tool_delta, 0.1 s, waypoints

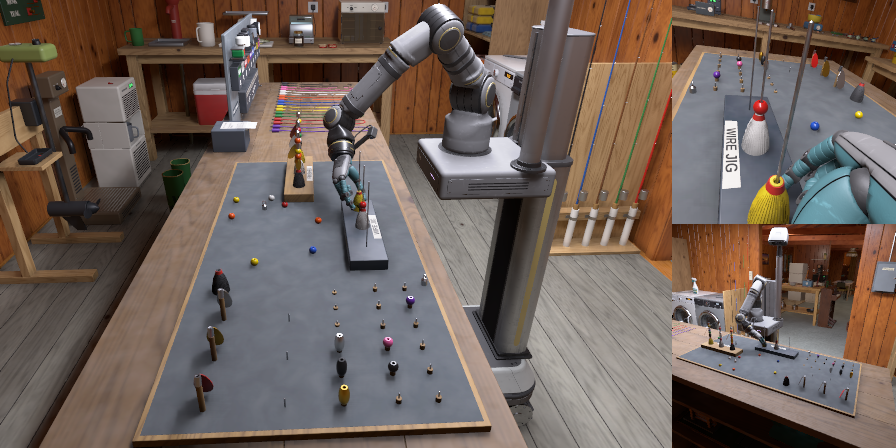R 52 479 1030, 48 83 -29, -53 0 -85, 25, tips 13 13 104, 13 66 106, 5 36 62. Base. Camera 535, 0 46 89, 100 0 0

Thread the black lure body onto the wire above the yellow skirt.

R507481460500500500501t500500500i500500500m500500500 B500500500
